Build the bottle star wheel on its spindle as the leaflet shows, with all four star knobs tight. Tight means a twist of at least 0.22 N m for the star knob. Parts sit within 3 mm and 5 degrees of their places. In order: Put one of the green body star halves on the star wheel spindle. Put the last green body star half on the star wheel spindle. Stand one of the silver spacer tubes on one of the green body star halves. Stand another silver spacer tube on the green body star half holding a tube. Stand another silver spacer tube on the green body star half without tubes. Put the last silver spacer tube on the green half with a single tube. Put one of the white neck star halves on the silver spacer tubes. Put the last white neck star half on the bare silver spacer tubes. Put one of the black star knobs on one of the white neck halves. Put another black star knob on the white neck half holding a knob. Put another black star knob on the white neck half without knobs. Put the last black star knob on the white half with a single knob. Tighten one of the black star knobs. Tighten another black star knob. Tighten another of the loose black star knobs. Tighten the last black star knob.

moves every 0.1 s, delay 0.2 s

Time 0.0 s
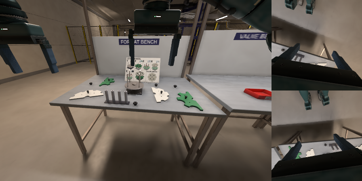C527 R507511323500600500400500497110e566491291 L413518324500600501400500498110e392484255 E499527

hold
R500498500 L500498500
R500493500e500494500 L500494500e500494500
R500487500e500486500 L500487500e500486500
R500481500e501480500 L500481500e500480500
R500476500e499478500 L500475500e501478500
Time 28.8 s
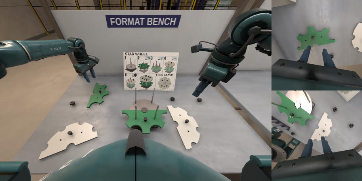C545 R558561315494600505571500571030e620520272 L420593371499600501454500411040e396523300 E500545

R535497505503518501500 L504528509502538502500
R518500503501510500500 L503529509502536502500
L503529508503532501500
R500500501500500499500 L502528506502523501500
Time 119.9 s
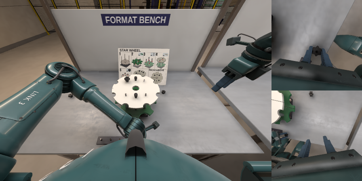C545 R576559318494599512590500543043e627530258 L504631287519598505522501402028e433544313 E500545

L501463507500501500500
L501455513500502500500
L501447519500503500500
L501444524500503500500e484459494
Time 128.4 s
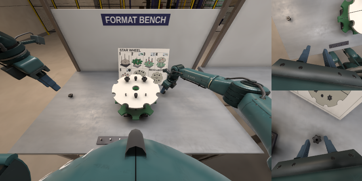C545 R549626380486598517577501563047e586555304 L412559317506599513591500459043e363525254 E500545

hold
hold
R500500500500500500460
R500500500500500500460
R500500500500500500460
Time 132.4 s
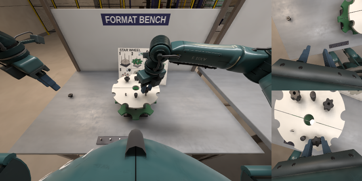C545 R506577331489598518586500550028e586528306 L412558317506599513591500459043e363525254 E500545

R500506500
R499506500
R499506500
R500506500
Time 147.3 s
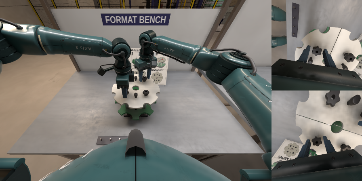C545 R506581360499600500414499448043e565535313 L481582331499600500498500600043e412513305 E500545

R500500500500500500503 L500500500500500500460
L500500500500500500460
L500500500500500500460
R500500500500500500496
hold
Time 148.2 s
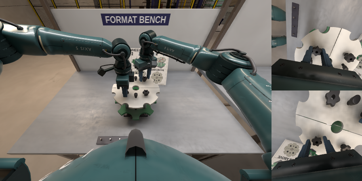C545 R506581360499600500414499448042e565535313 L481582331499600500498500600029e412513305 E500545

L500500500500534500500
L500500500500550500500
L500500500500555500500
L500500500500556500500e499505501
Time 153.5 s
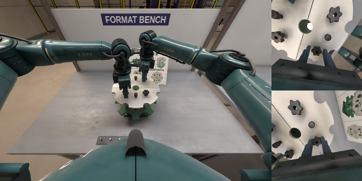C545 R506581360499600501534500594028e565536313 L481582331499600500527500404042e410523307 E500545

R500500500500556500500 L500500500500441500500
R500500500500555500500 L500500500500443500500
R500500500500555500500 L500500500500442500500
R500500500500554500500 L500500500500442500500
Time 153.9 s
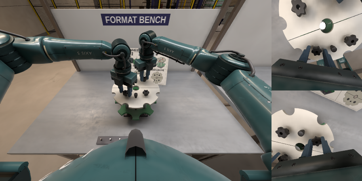C545 R506582360499600501591501541028e565536313 L481583331499600500590501456042e410521307 E500545

R500500500500555500500 L500500500500442500500e501491498
R500500500500555500500e501497500 L500500500500442500500
R500500500500555500500 L500500500500442500500
R500500500500555500500 L500500499499442500500
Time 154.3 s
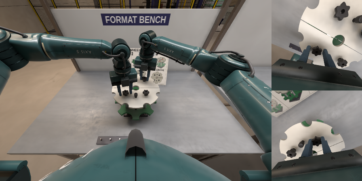C545 R506581360499600501594501465028e565537313 L481582331499600500593500537042e411518307 E500545

R500500500500555500500 L500500500500448500500
R500500500500555500500 L500500500500457500500
R500500500500550500500 L500500500500472500500
R500500500500542500500 L500499500500487500500
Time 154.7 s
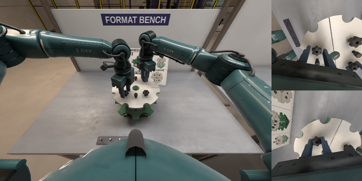C545 R506582360499600501541501409028e565536313 L481583331499600500540500591042e411515306 E500545

R500500500500528500500
R500500500500513500500 L500500500
hold
hold
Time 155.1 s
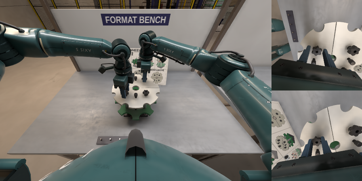C545 R506582360499600500491500400028e565537313 L481583331499600500523500597042e412514306 E500545

R500500500500500500514 L500500500500500500460
L500500500500500500460
L500500500500500500463
hold
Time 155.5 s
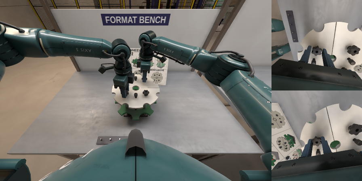C545 R506582360499600500490500401034e565537313 L481583331499600500523500597033e412514306 E500545

R500500500500496500500 L500500500500504500500
R500500500500476500500 L500500500500523500500
R500500500500455500500 L500500500500544500500
R500500500500444500500 L500500500500556500500
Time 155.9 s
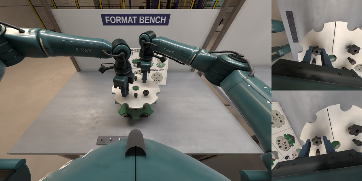C545 R506582360499600500495500400042e565537313 L481583331499600500528500596028e412515306 E500545

R500500500500443500500 L500500500500558500500e500505501
R500500500500443500500 L500500500500558500500
R500500500500442500500 L500500500500558500500
R500500500500441500500 L500500500500558500500
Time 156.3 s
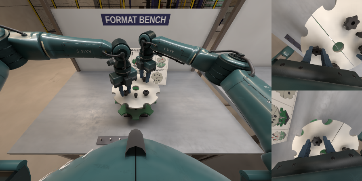C545 R506582360499600500567501426042e565536313 L481582331499600500588501548028e411517306 E500545

R500500500500441500500 L500500500500558500500
R501500500500442500500 L500500500500558500500
R501500500500442500500 L500500500500558500500e500504501
R500500500500442500500 L500500500500559500500
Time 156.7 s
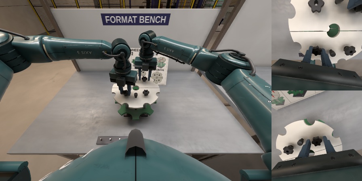C545 R506581360499600500600501500042e565535313 L481582331499600500595501468028e411520307 E500545

R499500500500441500500 L500500500500559500500
R499500500500441500500 L500500500500559500500
R500500500500442500500 L500500500500558500500
R500500500500442500500 L500500500500559500500
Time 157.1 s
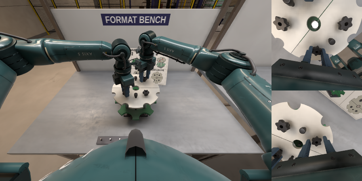C545 R506582360499600501567500574042e565535313 L481583331499600500539500408028e410523307 E500545

R500500500500441500500 L500500500500559500500e499503500
R500500500500441500500 L500500499500559499500
R500500500500442500500 L500500499500558499500
R500500500500442500500 L500500499500558500500
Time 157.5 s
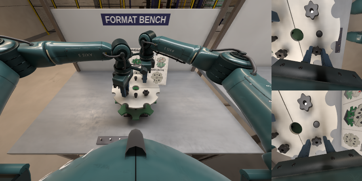C545 R506582360499600501490499600042e565535313 L481582331499600500458500409028e410525308 E500545

R500499499500442500500 L500500499500558500500
R500499499500442500500 L500500499499559500500e499502500
R500500500500442500500 L500500499499558500500
R500500500500441499500 L500500499500558500500
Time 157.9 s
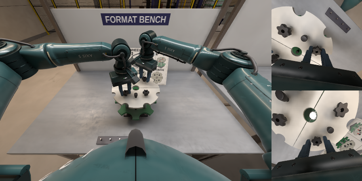C545 R506581360499600501420498560042e566534313 L481582331499600500405499470028e410527308 E500545

R500500500500444499500 L500500499499556500500
R500500500500452500500 L500500499499549500500
R500500500500464500500 L500500499500537500500
R500500500500480500500 L500500499499520500500
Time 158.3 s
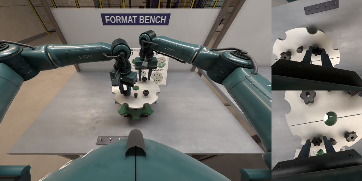C545 R506581360499600501401499483042e565534313 L481583331499600500412499548028e410528308 E500545

L500500499499507500500
R500500500500499500500
R500500500500500500460 L500500499499500500515
R500500500500500500460 L500500499499500500514
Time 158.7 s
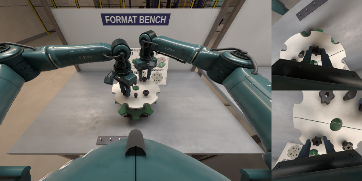C545 R506582360499600501409499459042e566534313 L481583331499600500428499569028e410529308 E500545

R500500499500500500461
hold
R500500500500504500500 L500500500500496500500
R500500500500523500500 L500500500500477500500e501496500
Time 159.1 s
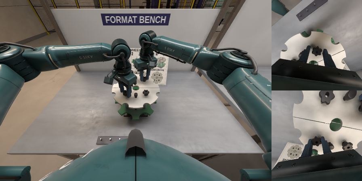C545 R506582360499600501409499459029e566534313 L481583331499600499428500569042e410529308 E500545

R500500500500545500500 L500500500500455500500
R500500500500556500500 L500500501500443500500
R500500500500558500500 L500500500500442500500
R500500500500558500500 L500500500500442500500
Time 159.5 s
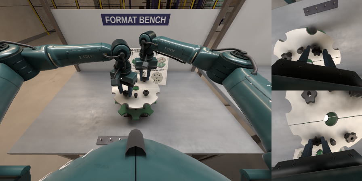C545 R506582360499600501400499499028e565534313 L481583331499600499406500533042e410528308 E500545

R500500500500558500500 L500500500500443500500e500493499
R500500500500558500500 L500500500500442500500
R500500500500558500500 L500499500500442501500
R500500500500559500500 L500500500500442500500
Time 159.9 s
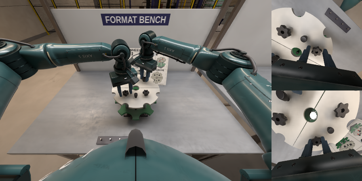C545 R506582360499600501432499574028e565534313 L481583331500600500412500453042e410527308 E500545

R500500500500558500500 L500500501500443500500
R500500500500558500500 L500500500500441500500
R500500500500558500500 L500500500500441500500
R500500500500559500500 L500500500500442500500e501492499
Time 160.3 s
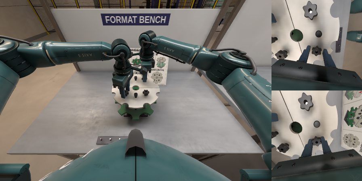C545 R506582360500600500509500600028e565535313 L481583331499600500476500403042e410525308 E500545

R500500500500558500500 L499500500500442500500
R500500500501558500500 L500500500500442500500
R500500500500558500500 L500501500500442500500
R500500500500558500500 L500500500500443500500
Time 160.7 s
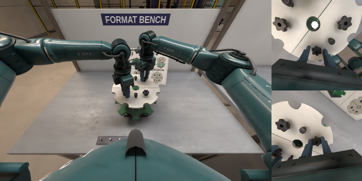C545 R506582360499600500580500560028e565535313 L481583331499600500556500417042e410522307 E500545

R500500500501558500500 L500499500500442500500
R500500500500559500500 L500500500500441500500e502492499
R500500500500558500500 L500500500500442500500
R500500500501558500500 L500500500500443500500
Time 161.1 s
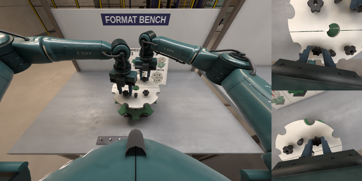C545 R506582360499600500598501481028e565535313 L481583331500600500599500486042e410521307 E500545

R500500500500558500500 L500500500500442500500
R500500500500558500500 L501500500499442500500e503492499
R500500500500557500500 L500500499499443500500
R501500500500548500500 L500500500500452500500
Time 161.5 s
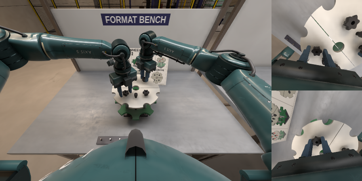C545 R506582360499600500552501415028e565536313 L481583331500600500577500564042e411518306 E500545

R501500500500536500500 L500500500500464500500
R501500500500520500500 L500499500500480500500
hold
L500500500
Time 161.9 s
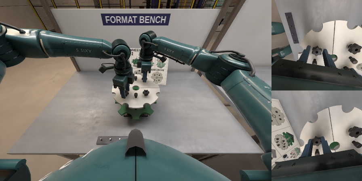C545 R506582360499600500493500400028e565536313 L481583331500600500526500597042e412515306 E500545

hold
R500500500500500500514 L500500500500500500460
L500500500500500500460
R500500500 L500500500500500500460
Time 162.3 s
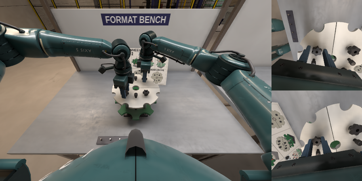C545 R506582360499600500490500400029e565536313 L481583331500600500523500597042e412515306 E500545

hold
hold
hold
L500500500500500500465
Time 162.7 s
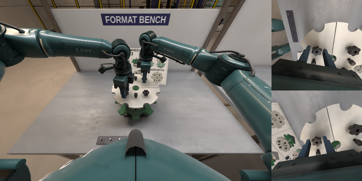C545 R506582360499600500490500401042e565536313 L481583331500600500523500597040e411515306 E500545

hold
R500500500500496500500 L500500500500504501500
R500500500500477500500 L500500500500523500500
R500500500500456500500 L500500500500545500500
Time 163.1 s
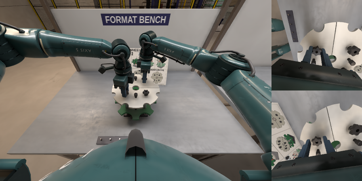C545 R506582360499600500491500400042e565536313 L481583331500600500523500597029e411515306 E500545

R500500500500444500500 L500500500500556500500
R500500500500442500500 L500500500500558500500
R500500500501442500500 L500500499500558500500e500504501
R500500500501441500500 L500500499500559500500
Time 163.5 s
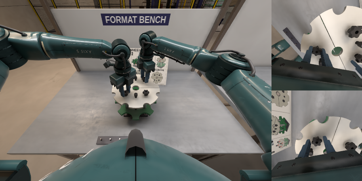C545 R506582360499600500550501413042e565536313 L481583331499600500575501566028e411517306 E500545

R500500500500442500500 L500500499500558500500
R500500500500442500500 L500500499500558500500
R500499500500442500500 L500500499500558500500
R500499500501442500500 L500500499500558500500
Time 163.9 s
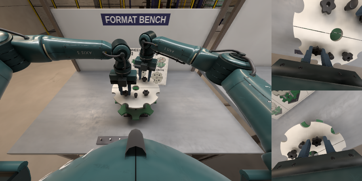C545 R506582360499600500598501479042e565536313 L481583331499600500599501488028e411520307 E500545

R500500499500442500500 L500500499500559500500
R500500499500442500500 L500500499500558500500e499502500
R500500500500442500500 L500500499500559500500
R500500500500443500500 L500500499500558500500
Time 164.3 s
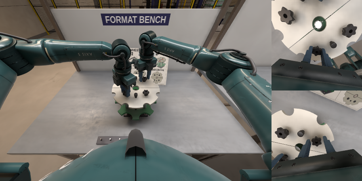C545 R506582360499600500581501559042e565535313 L481583331499600500557501418028e410523307 E500545

R500500500500442500500 L500500499500558500500
R500500500500441500500 L500500499500558500500
R500500500500442500500 L500500500500557500500
R500500499500443500500 L500500500500558500500
